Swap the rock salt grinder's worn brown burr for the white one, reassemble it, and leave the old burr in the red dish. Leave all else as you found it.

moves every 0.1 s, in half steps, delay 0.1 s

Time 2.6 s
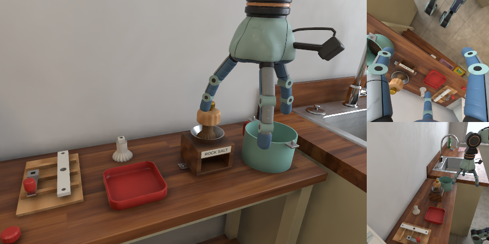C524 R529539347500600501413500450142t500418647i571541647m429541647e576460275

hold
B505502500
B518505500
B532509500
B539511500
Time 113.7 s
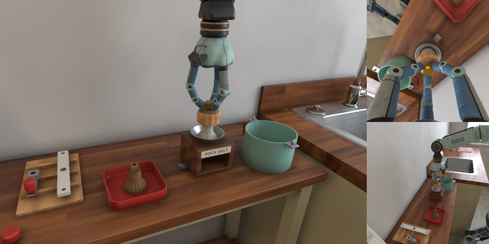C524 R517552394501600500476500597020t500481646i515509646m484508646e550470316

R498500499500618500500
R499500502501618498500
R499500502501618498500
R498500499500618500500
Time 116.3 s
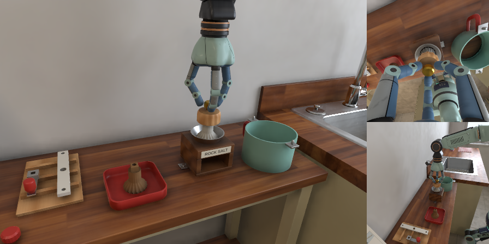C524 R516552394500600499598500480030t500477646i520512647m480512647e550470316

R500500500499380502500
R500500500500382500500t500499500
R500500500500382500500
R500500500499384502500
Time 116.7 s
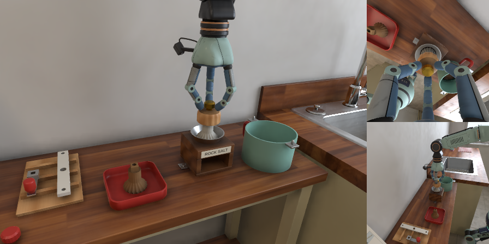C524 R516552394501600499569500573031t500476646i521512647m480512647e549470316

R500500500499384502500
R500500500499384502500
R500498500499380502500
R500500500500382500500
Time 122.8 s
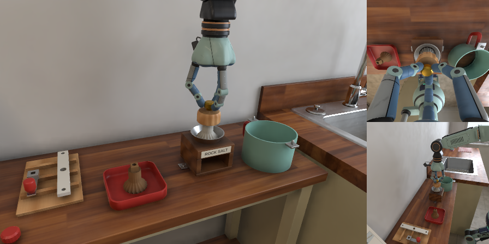C524 R517551394500600499599499489021t500480646i514510646m486512647e550470316

R498490499t500495500i503503500m495501500
R498484499t500484500i515508500m484506499
R500472500t500484500i519509500m482508499
R500456500i515506500m487506499
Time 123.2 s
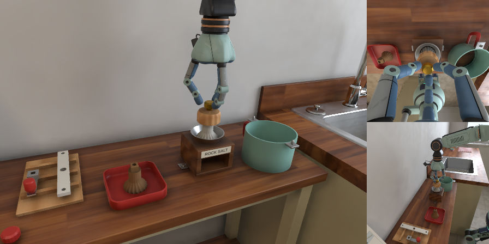C524 R517548394500600499599500489048t500466646i526516646m473517647e550469316

R503432495t500496500i507503500m494502500
R505412487
R514412469
R521426454
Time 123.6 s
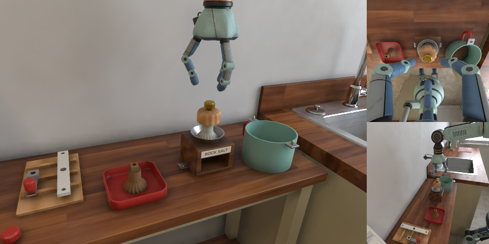C524 R518531390500600499599500489059t500462646i532519646m467519647e552467310

R518448459
R512468472
R505486487
hold
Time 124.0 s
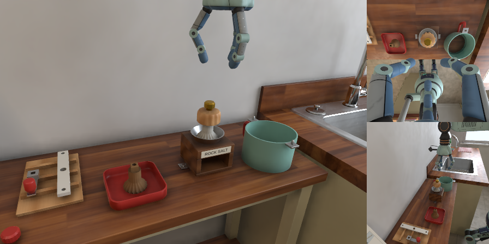C524 R521522384500600499599500489059t500462646i532519646m467519647e555464304

R500500500
hold
hold
hold
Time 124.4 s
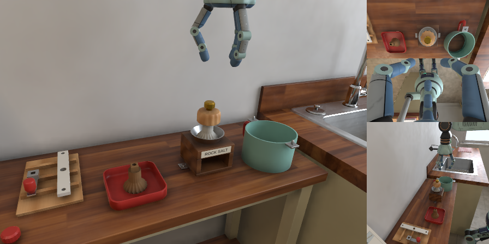C524 R521522384500600499599500489059t500462646i532519646m467519647e555464304

hold
hold
hold
hold
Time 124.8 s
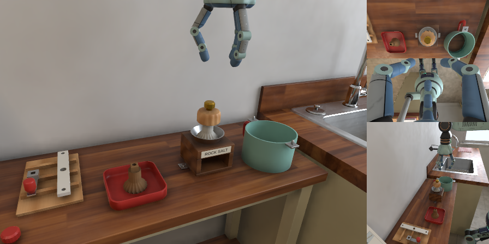C524 R521522384500600499599499489059t500462646i532519646m467519647e555464304

done
